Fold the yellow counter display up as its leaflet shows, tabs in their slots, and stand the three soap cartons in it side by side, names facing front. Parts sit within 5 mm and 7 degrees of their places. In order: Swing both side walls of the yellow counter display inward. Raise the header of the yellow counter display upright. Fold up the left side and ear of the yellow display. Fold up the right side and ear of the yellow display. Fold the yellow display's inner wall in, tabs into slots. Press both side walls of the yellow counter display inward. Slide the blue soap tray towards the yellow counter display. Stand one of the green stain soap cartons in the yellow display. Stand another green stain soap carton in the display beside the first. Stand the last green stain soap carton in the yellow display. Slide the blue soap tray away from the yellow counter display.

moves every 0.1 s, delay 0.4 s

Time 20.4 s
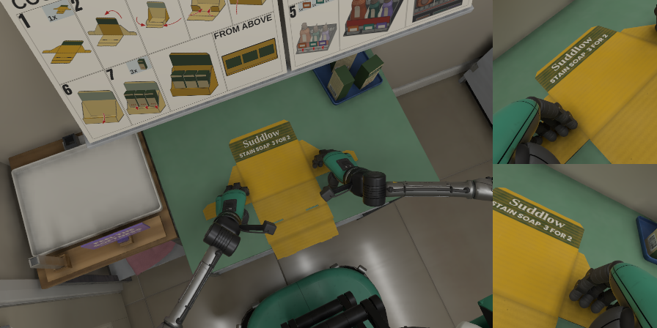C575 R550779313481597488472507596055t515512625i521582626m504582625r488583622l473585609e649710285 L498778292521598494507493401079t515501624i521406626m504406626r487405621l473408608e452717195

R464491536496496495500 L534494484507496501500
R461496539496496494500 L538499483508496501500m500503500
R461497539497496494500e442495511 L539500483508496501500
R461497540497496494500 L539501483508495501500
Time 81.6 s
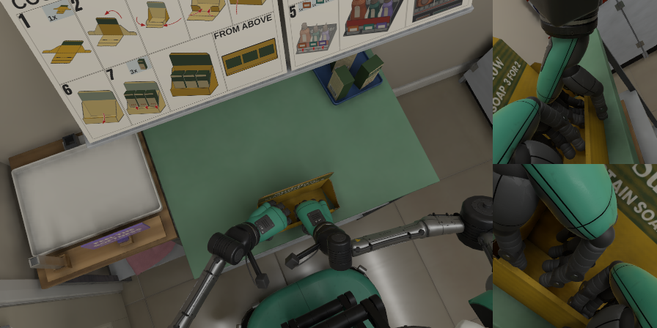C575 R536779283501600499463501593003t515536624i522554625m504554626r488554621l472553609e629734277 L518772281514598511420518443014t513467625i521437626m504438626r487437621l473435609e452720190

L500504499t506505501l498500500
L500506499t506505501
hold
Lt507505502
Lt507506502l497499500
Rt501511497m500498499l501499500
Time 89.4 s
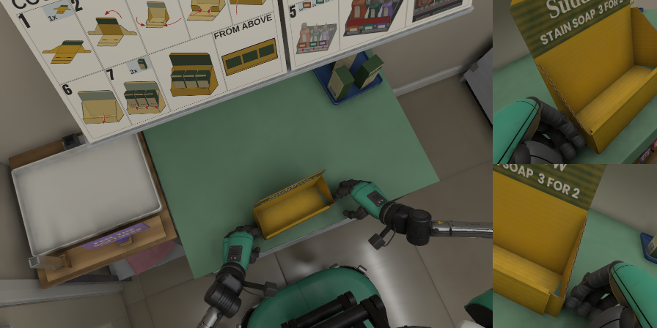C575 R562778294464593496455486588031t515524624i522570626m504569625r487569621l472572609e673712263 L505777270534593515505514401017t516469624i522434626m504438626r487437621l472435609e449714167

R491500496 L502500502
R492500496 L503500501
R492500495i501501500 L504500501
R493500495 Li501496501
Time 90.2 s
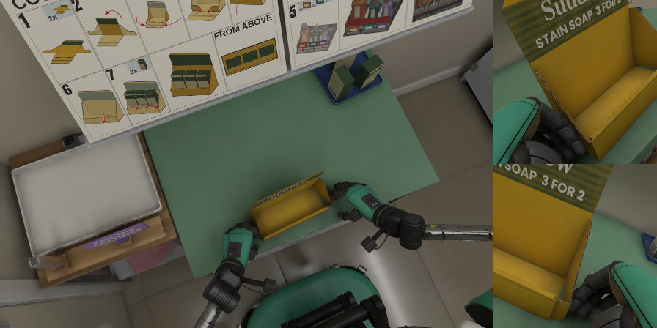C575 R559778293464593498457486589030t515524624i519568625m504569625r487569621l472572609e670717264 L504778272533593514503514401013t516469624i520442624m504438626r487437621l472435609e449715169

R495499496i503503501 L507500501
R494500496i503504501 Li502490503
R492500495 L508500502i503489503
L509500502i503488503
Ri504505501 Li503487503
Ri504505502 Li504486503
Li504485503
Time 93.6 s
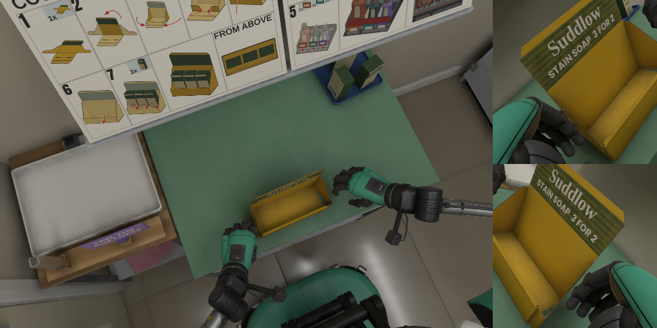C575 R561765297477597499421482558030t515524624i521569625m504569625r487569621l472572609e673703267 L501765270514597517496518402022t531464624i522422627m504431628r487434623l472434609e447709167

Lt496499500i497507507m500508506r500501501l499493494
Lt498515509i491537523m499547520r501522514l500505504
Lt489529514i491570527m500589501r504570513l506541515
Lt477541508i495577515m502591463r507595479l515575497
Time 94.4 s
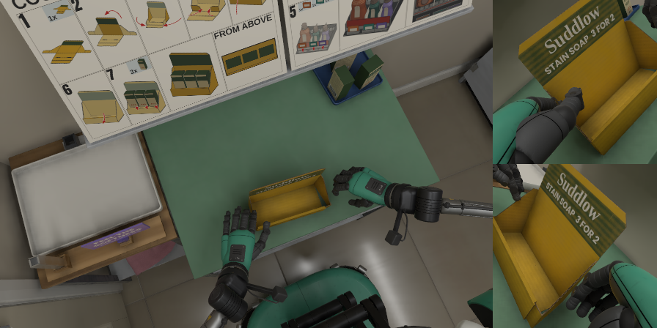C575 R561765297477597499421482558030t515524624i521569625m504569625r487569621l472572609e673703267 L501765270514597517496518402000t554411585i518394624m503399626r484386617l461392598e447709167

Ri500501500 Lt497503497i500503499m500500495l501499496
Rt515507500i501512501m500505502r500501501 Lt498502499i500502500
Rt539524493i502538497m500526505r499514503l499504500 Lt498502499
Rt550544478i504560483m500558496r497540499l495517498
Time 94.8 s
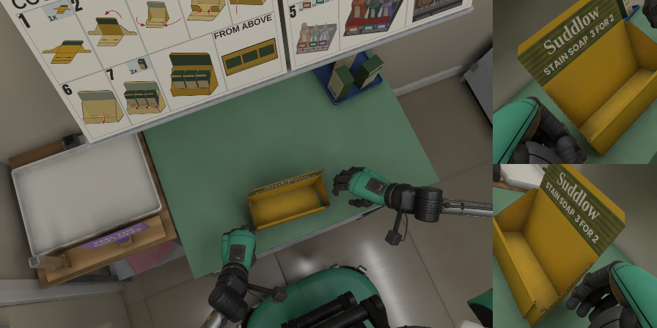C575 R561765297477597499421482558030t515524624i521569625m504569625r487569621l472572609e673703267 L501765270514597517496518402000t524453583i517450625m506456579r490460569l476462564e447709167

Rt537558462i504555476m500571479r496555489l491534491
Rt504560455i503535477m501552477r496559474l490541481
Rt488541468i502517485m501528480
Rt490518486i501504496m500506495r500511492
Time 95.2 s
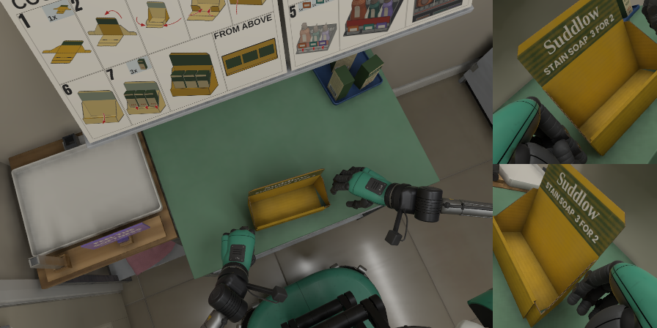C575 R561765297477597499421482558035t531530624i522583626m504577628r487573623l472573609e673703267 L501765270514597517496518402000t521456581i517452625m506456574r490460567l477461560e447709167

Rt496502500i497493507m500493506r500499501l499505495
Rt498485510i491462525m499453521r501477515l500494504
Rt488471513i491430527m500410502r504428511l505459514
Rt476458508i495420516m502410468r507405477l513427496
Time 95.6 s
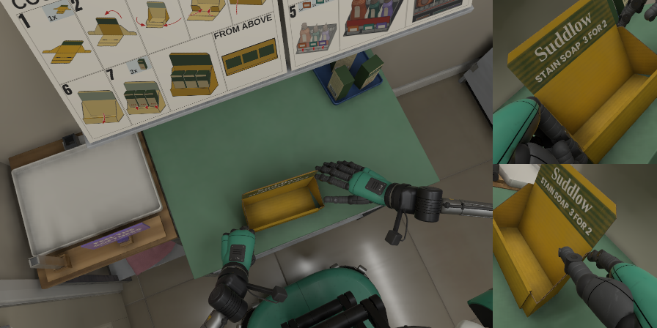C575 R561765297477597499421482558031t563598578i526640601m504648607r482640603l462615594e673703267 L501765270514597517496518402000t521456580i517453624m506456574r490460566l477461560e447709167

Rt470458497m503442452r506427451l515431467
Rt476469492i500475497m502481466r504470453l506460460
Rt487484495i499495499r501496478l504490474
Rt493496497m500499494r500500493l504500493
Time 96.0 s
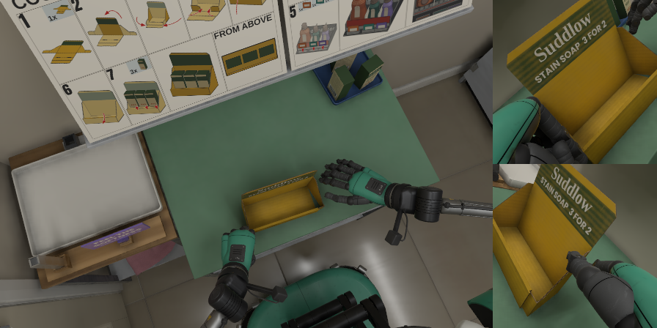C575 R561765297477597499421482558000t554589586i518607623m503601626r484613618l462607598e673703267 L501765270514597517496518402000t521456580i517453624m506456574r490460566l477461560e447709167

R499500499500501500500t497497499i500495499m500500496l501501495 L500500501501499501500
R494502497502506501500i500497499 L502502507505495501500
R488503495505511503500 L504504513509490501500
R484503494506514505500i500498499e489522503 L505505516512488501500
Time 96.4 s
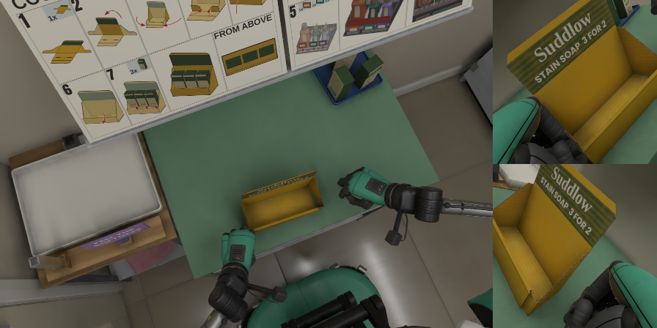C575 R561765297477597499421482558000t524547582i517553626m506543578r490540569l476538564e673703267 L501765270514597517496518402000t521456580i517453624m506456574r490460566l477461560e447709167

R483503494507515505500 L504505517514487501500
R483503494507515505500 L504508517513487502500
R484503494507515505500i500498499 L505510515512488501500e517530505
R484503494507515505500i500498500 L503507509508493501500e511518503
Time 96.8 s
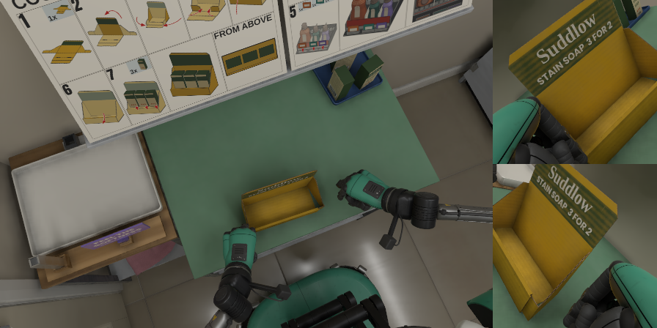C575 R559765296476597504426479563000t521545581i517550625m506544575r490540566l477539560e672707267 L502765273512596524503524403000t521456580i517453624m506456574r490460566l477461560e449713167

R483504494507515505500
R484507494506515505500i500499500
R486510495505513504500i500501501 L500500500
R491507496504508502500
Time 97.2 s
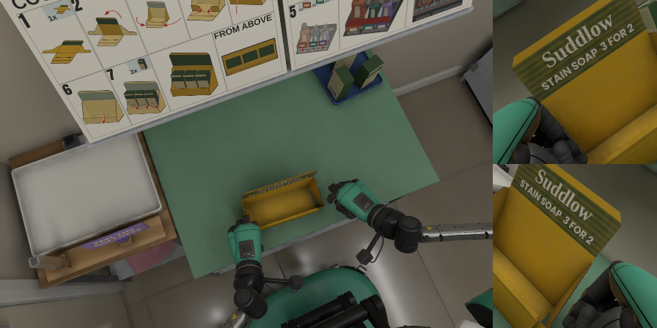C575 R552766294471594518443468575000t521544581i517547624m506544575r490540566l477539559e666719267 L503768281505590542519541411000t521456580i517453624m506456574r490460566l477461560e455726169

hold
hold
R501500500500500500500
R500501501500501501500 L500500500501499499500
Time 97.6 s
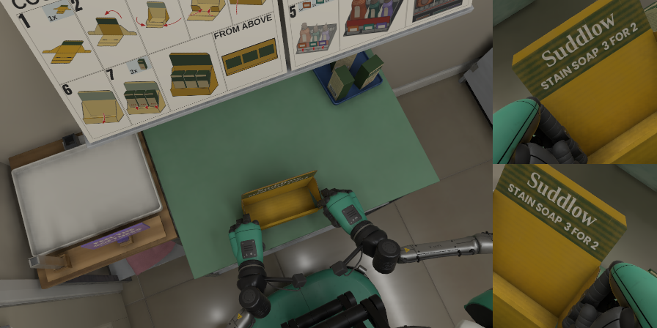C575 R546768293470590530460459582000t521544581i517546624m506543574r490540566l477539559e656733264 L503769281503589545520544412000t521456580i517453624m506456574r490460566l477461560e456727169

R501503502502503506500 L500503500505496496500
R502505502504504510500 L500507501509495494500
R503510501503503508500 L499511500507496496500
R503512501 L498513499
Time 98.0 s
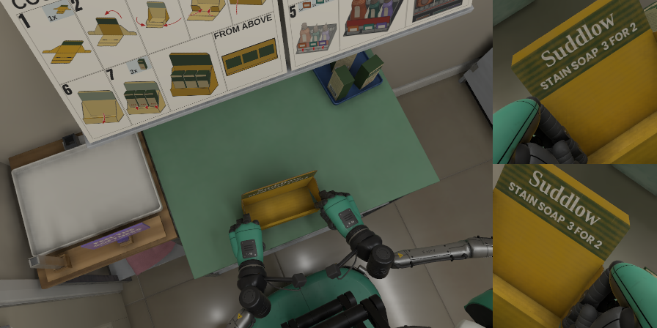C575 R545769292470589534464456583000t521544581i518547624m506543574r490540566l477539559e654735263 L503769282503589545520544412000t521456580i517453624m506456574r490460566l477461560e456727169

R505510502 L496509499
R506505502 L494505498
R505502502 L495502498
hold
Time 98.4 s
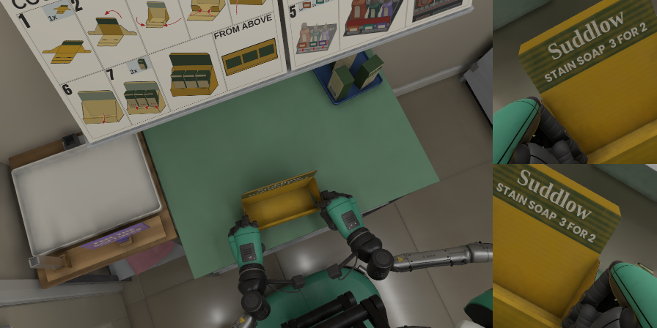C575 R545772293463584539473450582000t521544581i518547624m506543574r490540566l477539559e656737261 L503772282506585553528550418000t521456580i517453624m506456574r490460566l477461560e459731166

hold
hold
R502499500 L497500499
R504499501e503495503 L495500499
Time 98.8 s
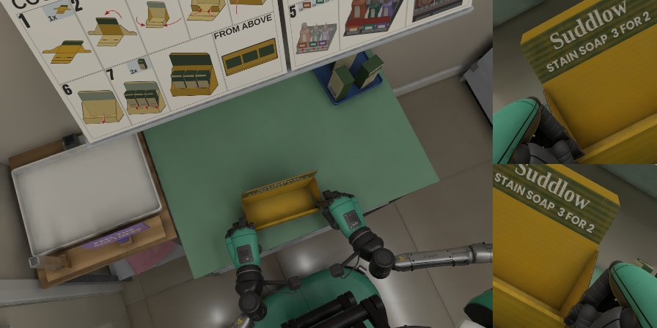C575 R547774294463584539473450582000t521544581i518547624m506543574r490540566l477539559e657736260 L501774281506585553528550418000t521456580i517453624m506456574r490460566l477461560e459731165

R504500501
hold
Ri499502501 Li499498501
hold
L497500499
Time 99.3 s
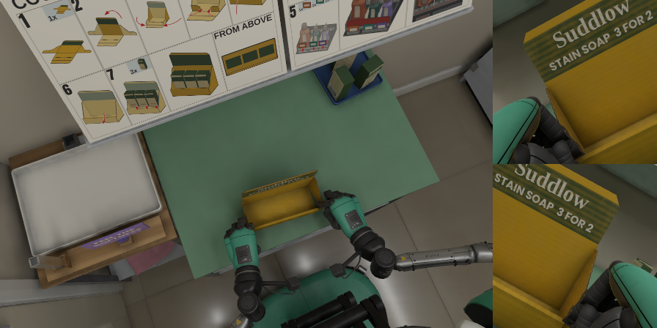C575 R548774294463584539473450582000t521544581i518546624m506543574r490540566l477539559e658735260 L501774281506584553528550418000t521456580i518454624m506456574r490460566l477461560e459730165

R504500502 L495500499i500498501
R506500502 L494500498i500499500
Ri499500500
R505500503 L494501499500499500500
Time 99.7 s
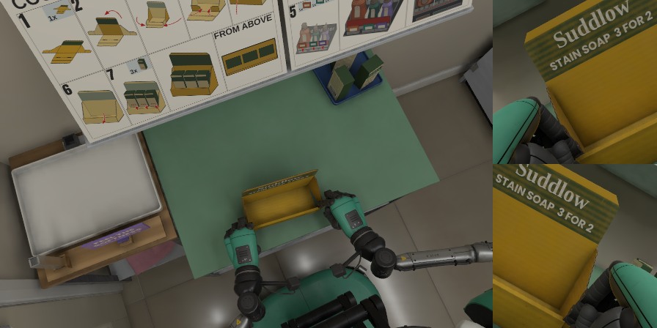C575 R548774294463584539472450582000t521544581i517548624m506544574r490540566l477539559e658735260 L501774281506584553527550418000t521456580i517452624m506456574r490460566l477461560e459730165

Li499497501
Ri499503501 L494501499
hold
R506501504 L492501499i499497501
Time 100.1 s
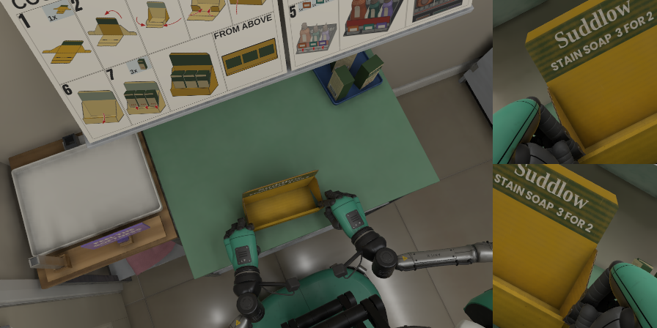C575 R548774294462584538472450582000t521544581i517547624m506543574r490540566l477539559e659734260 L501774281506584553527550418000t521456580i518454624m506456574r490460566l477461560e458730164

R507501504i499503501 L491502499
hold
R507501504 Li498498500
hold
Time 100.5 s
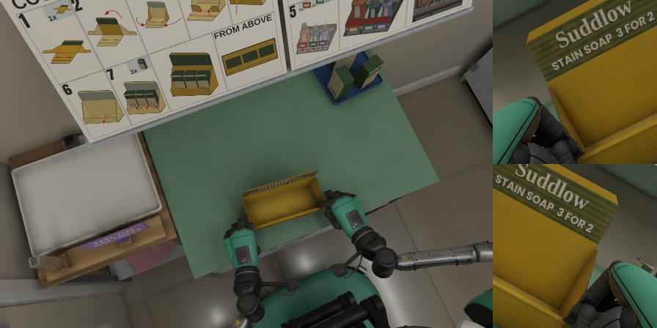C575 R548774294462584538472450582000t521544581i517547624m506543574r490540566l477539559e659734260 L501774281507584554528550418000t521456580i518452625m506456574r490460566l477461560e459730164

Ri498503501
Li498496501
L491502498
R508501504 L490502498
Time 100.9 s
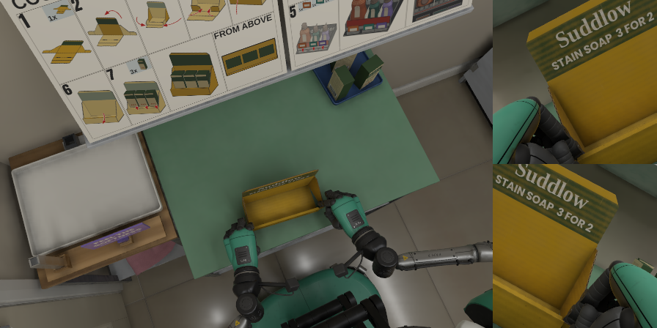C575 R548774294462584538472450582000t521544581i518548624m506543574r490540566l477539559e659734260 L501774281507584554527550418000t521456580i517452624m506456574r490460566l477461560e458730164

R509501505 L489502498
Li498495501
hold
hold
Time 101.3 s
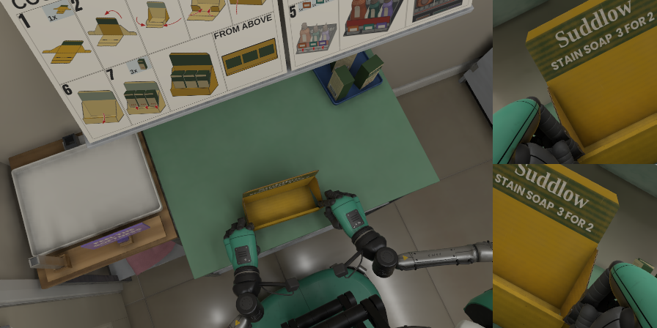C575 R548774294462584538472450582000t521544581i517548624m506543574r490540566l477539559e659734260 L501774281507584554527550418000t521456580i517453624m506456574r490460566l477461560e458730164

R504501503 L494502499
R500502501 L498502500i498494502
R500501501 L499502500
hold
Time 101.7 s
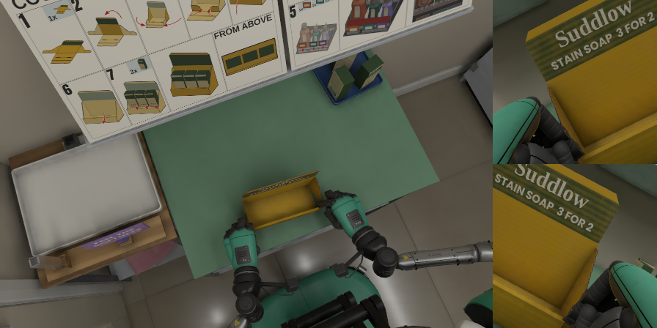C575 R548774294461584538472450582000t521544581i517548624m506543574r490540566l477539559e659734260 L501774281508584554527550418000t521456580i517453624m506456574r490460566l477461560e458729164

R501500501
Li499498500
Ri499500500 L498501500i499499500
R504501502 L495501499i499500500
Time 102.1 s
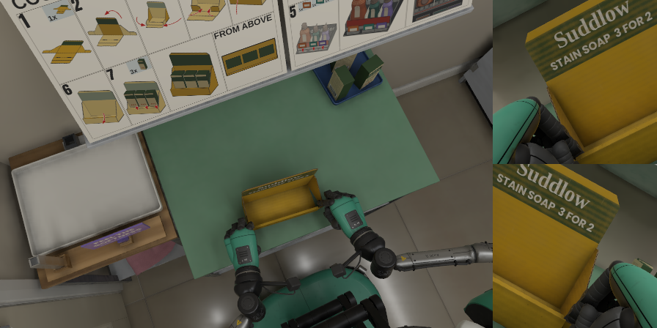C575 R548775294463584539472450582000t521544581i517550625m506544574r490540566l477539559e658735260 L501774281506584554528550418000t521456580i517450625m506456574r490460566l477461560e459730164

R508501503i499499500 L492502497
R510501504 L490502497i499499500
R512501505i499500500 L487502497
Ri499500500 Li499500499
Ri499500500 L486502498
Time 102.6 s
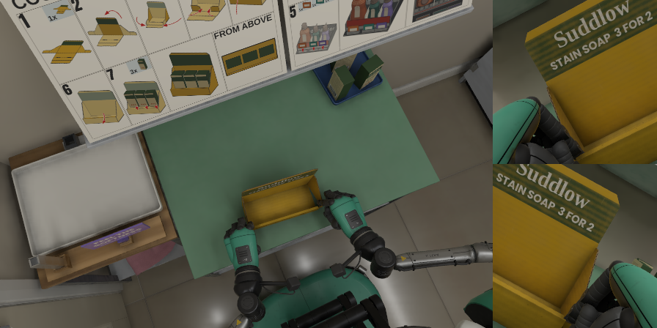C575 R548774294463584539473450582000t521544581i517550625m506543574r490540566l477539559e658735260 L501774281506584554528550418000t521456580i517450625m506456574r490460566l477461560e459730164

Ri499501500 Li499500499
hold
R511502506i499502501 Li499501500
R512502506 L485502498i499502500
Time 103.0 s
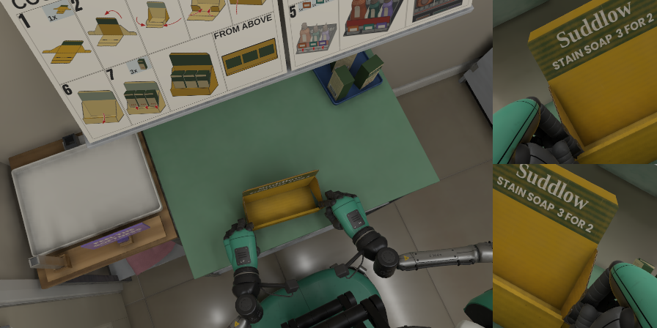C575 R548774294461584537472450582000t521544581i517547624m506543574r490540566l477539559e659734260 L501774280508584554527550418000t521456580i517450625m506456574r490460566l477461560e458729163

R513502507i498503501
Ri498503501 L484502498i499502499
Li499502499
hold
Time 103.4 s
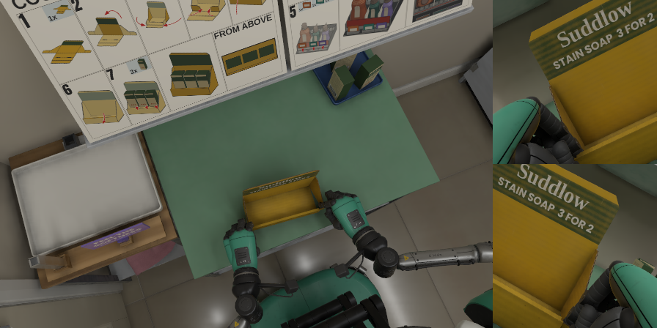C575 R548774294461584537472450582000t521544581i518546624m506543574r490540566l477539559e659734260 L501774280508584554527550418000t521456580i517450625m506456574r490460566l477461560e458729163

R512501507
hold
R513501508i497502500 L483503497i499502500
R514502508 L482503497
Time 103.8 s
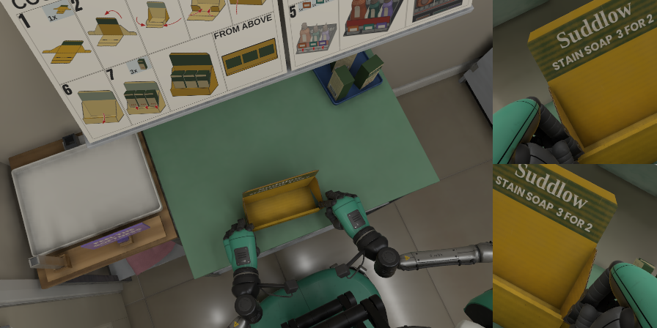C575 R549774294461584537471450582000t521544581i518548625m506543574r490540566l477539559e660734260 L501774280509584554527550418000t521456580i518453624m506456574r490460566l477461560e458729163

Li499500500
Ri497504501 Li498498501
R500500500500500500500i497505502 L500500500500500500500
Li498496501
Li498496501
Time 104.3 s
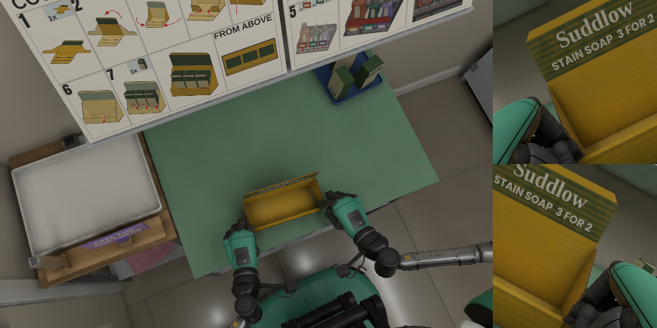C575 R549774293460584537471450582000t521544581i517547624m506543574r490540566l477539559e660733260 L501774280509584554527550418000t521456580i518456623m506456574r490460566l477461560e458729163

Ri498499499 Li498497501
Ri498499499 Li498497501
Li498497501
Li498500500
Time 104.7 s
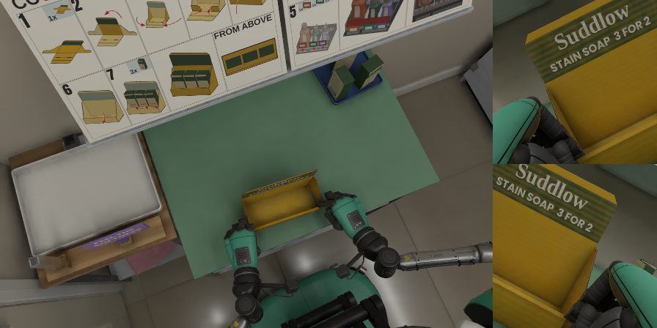C575 R548774293460584537471450582000t521544581i517551625m506543574r490540566l477539559e660734260 L501773280509584554527550418000t521456580i517453624m506456574r490460566l477461560e458729163

hold
R500496501 L499496501i499501499
R499490501i497504501 L500490501i499501499
R500485501499502500500 L499486501498501500500
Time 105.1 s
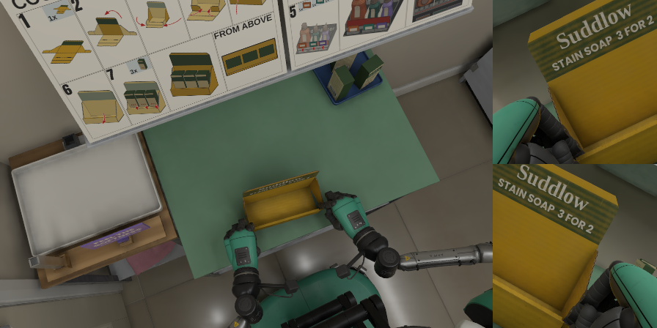C575 R548774293460584537471450582000t521544581i517547624m506543574r490540566l477539559e660734260 L501774280509584554527550418000t521456580i517450625m506456574r490460566l477461560e458729163

R502484501496505499500i497504501 L496486500496503498500i499501500
R509490503492505501500 L490491498494502495500i498500500
R519500506488504504500i498502500 L481500495492500490500i499501500
R523512508490504504500 L478511495493498491500i499500500
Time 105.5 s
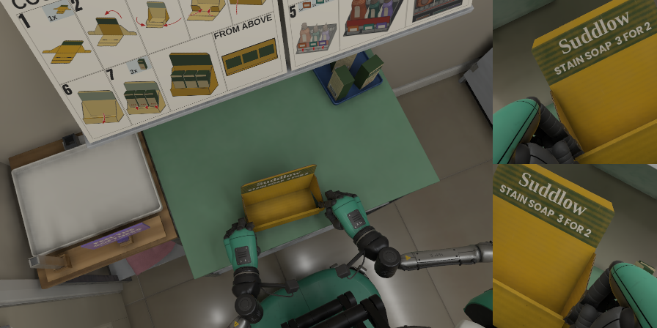C575 R548772293460584537471450582000t521544581i517548624m506543574r490540566l477539559e660733260 L501771281509584554527550418000t521456580i517452624m506456574r490460566l477461560e458729163

R500499500501500500500 L500499500500500501500i498498500
R499496500501500499500i497504501 L500497500501500502500i498497501
Ri497505501 Li498497501
Ri499503501 Li499499500
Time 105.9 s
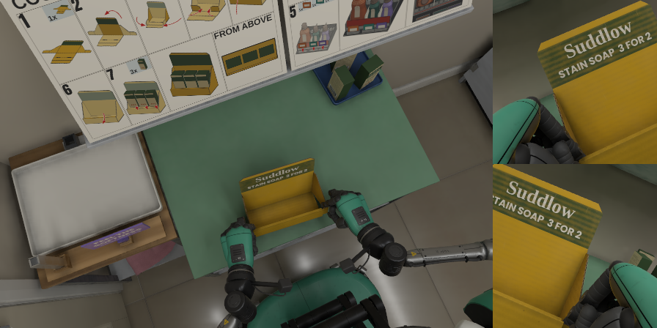C575 R549769292457586526476461589000t521544581i518544623m506543574r490540566l477539559e661731261 L501769279522586546528539413000t521456580i518455623m506456574r490460566l477461560e454723164

Li499499500
Ri499504501
R502502499i499502501 L499502498i499497501
R503505496 L500505495i499497501
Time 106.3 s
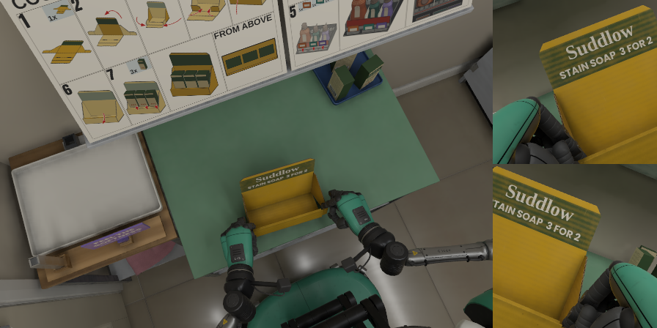C575 R549769292457586526476461589000t521544581i517546624m506543574r490540566l477539559e662731260 L502769280522586546528540413000t521456580i517452625m506456574r490460566l477461560e454723164

R504508494 L500508493
R504509494 L500509492
R503509495i499500500 L500508494
R502507497 L500507496
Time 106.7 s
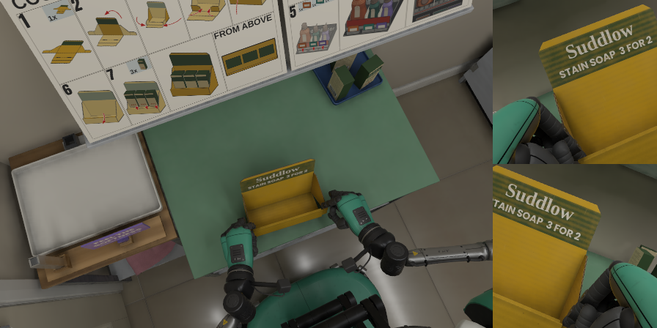C575 R549769292456586526476461589000t521544581i517548625m506544574r490540566l477539559e662731260 L502769279522586546528540413000t521456580i517451625m506456574r490460566l477461560e454723164

R500505499 L500504499i499500499
R497503500i499501500 L502503501
R495502500 L504502503i500503499
R494500500 L505500504i500505499
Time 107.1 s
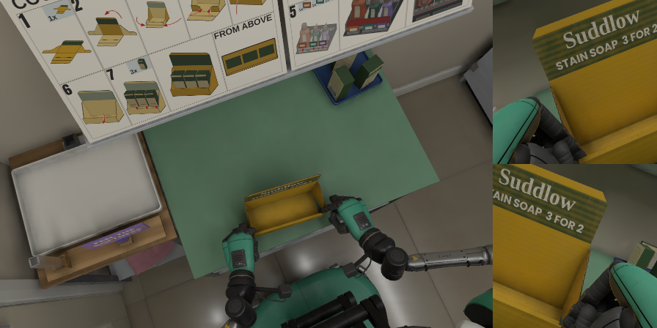C575 R550772289456586526476461589000t521544581i517548625m506543574r490540566l477539559e663732258 L503772276522586546528540413000t521456580i517449625m506456574r490460566l477461560e455723162

R495499500i500499500 L504500503i501507498
Ri500498500 Li501505499
Li500499500
Ri500499500 L501499500i500498501
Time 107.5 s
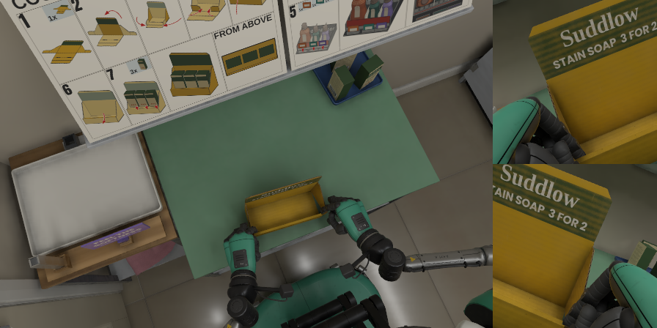C575 R549773289457586526477461589000t521544581i517549625m506544574r490540566l477539559e662733258 L504773277522586546528540413000t521456580i517450625m506456574r490460566l477461560e456725162

Li499497501
Li500499500
R500494500 L500494500
R500485499 L500485500
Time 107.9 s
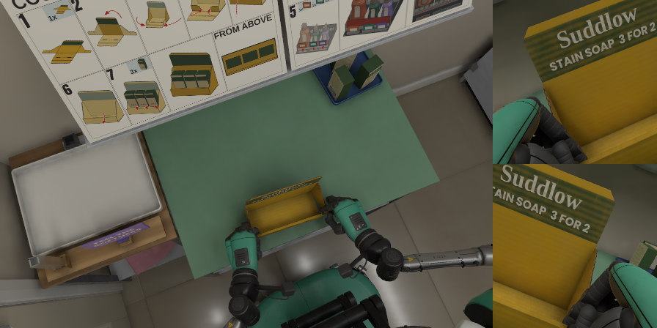C575 R548773289457586526477461589000t521544581i517548624m506543574r490540566l477539559e661734258 L504773277522586546528540413000t521456580i518454624m506456574r490460566l477461560e456726163

R501482500e502493507 L500481498499498500500i500498501
R503485501499499499500 L499484495497495500500
R512493504 L491491492497494500500
R523499508 L481498491
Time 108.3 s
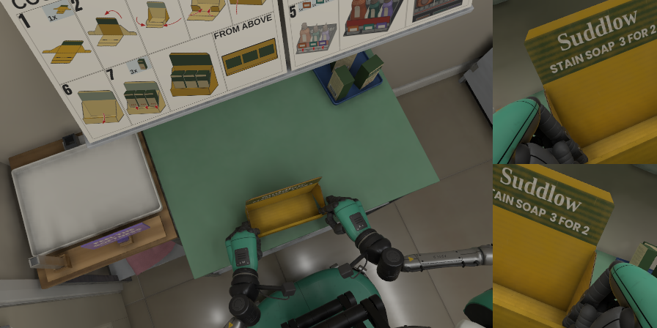C575 R548771289457586526477461589000t521544581i517547624m506543574r490540566l477539559e661734258 L504772278522586546528540413000t521456580i518455624m506456574r490460566l477461560e456726163

R522512507 L481512493i499499500e495486492
R511523505 L490524498
R500525501 L500526501
R494517499 L506517503
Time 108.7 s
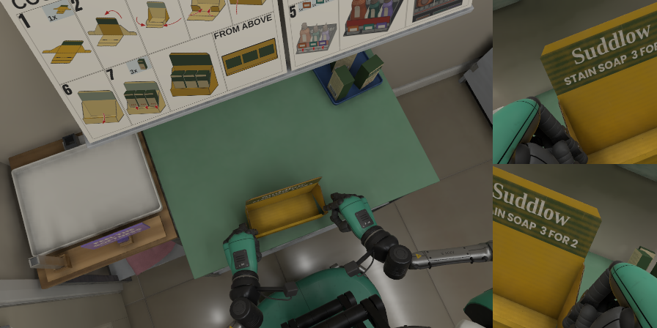C575 R551767290457587525476462589000t521544581i517547624m506543574r490540566l477539559e663730260 L502766275519587545534537414000t521456580i518453624m506456574r490460566l477461560e454722162

R494507498 L506507502i500498501
hold
hold
hold
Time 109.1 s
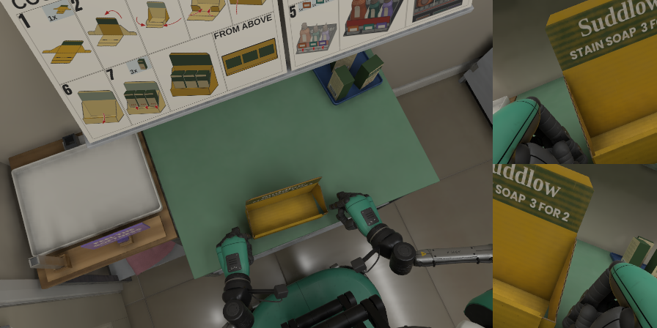C575 R555775292457587525476462589000t521544581i517547624m506543574r490540566l477539559e667727258 L499775274519587545534537413000t521456580i518454624m506456574r490460566l477461560e454721160

R494500498 L506499502
R490500497 L510499503
R491499497 L510499503
hold
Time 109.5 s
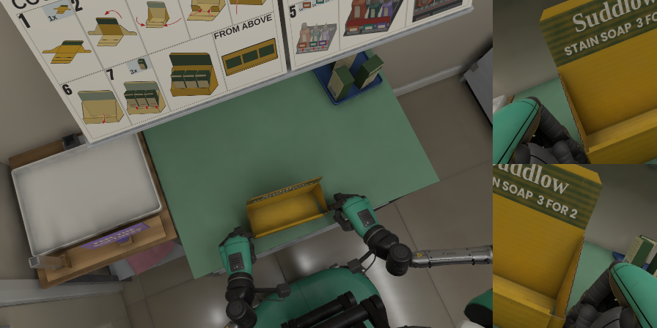C575 R554776291457587525476462589000t521544581i517547624m506543574r490540566l477539559e666729258 L500775275519587545534537413000t521456580i518453624m506456574r490460566l477461560e455724161

R493499496 L509499501
Li501503499
Li501504499
R492499496 L510499501i501505499
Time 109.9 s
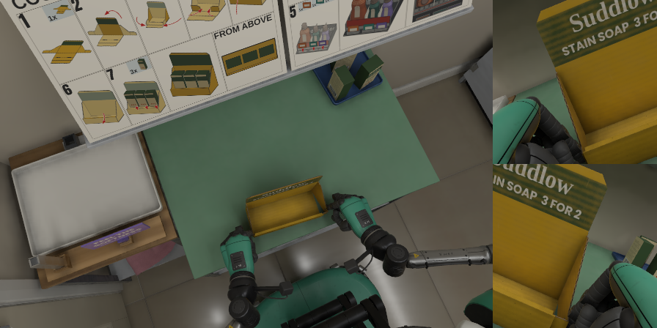C575 R553776291458587526476462589000t521544581i517548625m506544574r490540566l477539559e664731258 L500775275517588545534537414000t521456580i517450625m506456574r490460566l477461560e456725161

R491499495 L512499502
R491499495 Li501505498
hold
Ri500498499 Li501503499
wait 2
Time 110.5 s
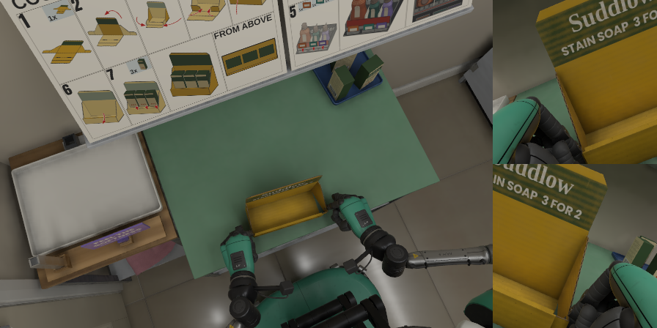C575 R553776291459587526476462589000t521544581i517549625m506544574r490540566l477539559e664731258 L500775276516588545535537414000t521456580i517451625m506456574r490460566l477461560e456725162

R490499495i500498499 L513499502i500501500
R489499494 L514499502
hold
R489499494i500499500 Li501506498
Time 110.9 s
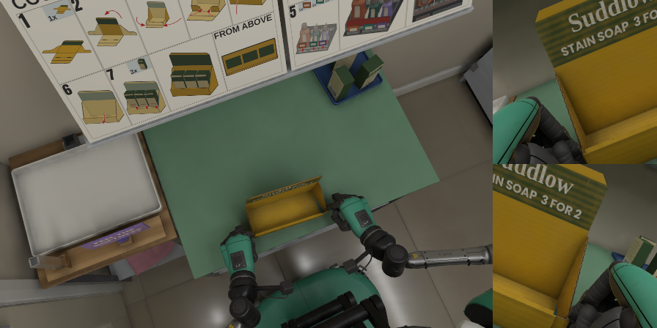C575 R553776291459587526476462589000t521544581i517548624m506543574r490540566l477539559e664731258 L500775276516588545534537414000t521456580i517453624m506456574r490460566l477461560e456726162

Li501507498
Ri500501500
Li501508497
R489499494 L515499502501503497500i502509497
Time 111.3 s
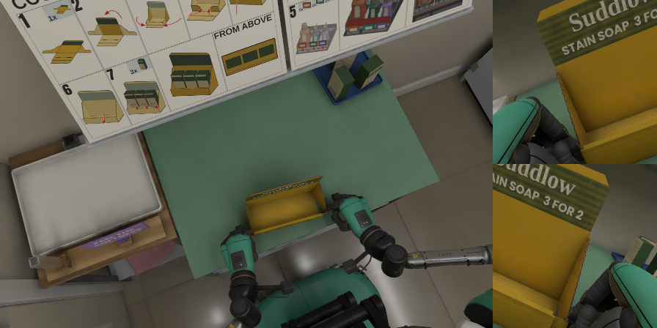C575 R553776291459587526476462589000t521544581i517547624m506543574r490540566l477539559e663731258 L500776276516588545535537414000t521456580i516447626m506456574r490460566l477461560e456726162

R488499494i500501500 L516499502
hold
R488499494499498502500i500502500 Li502511496
hold
Li502513496
